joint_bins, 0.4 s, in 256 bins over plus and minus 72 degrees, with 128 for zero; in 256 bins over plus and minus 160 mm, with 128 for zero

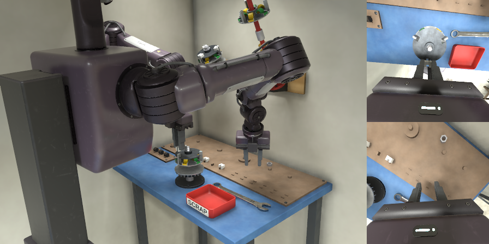R joints 103 30 -125 92 -48 2 -60, 562 -124 933, 22 14 -97, 54 -84 0, 33. L joints 110 25 -112 117 -70 10 -6, 390 66 1005, 0 0 -100, -12 -99 0, 18. Torso joints 791. Base. Camera -411 -786 1472, 66 68 -31, 70 -71 -5

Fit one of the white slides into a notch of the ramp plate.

128 128 128 128 128 128 128 77 127 128 128 128 128 128 129 0 128 128 128 128
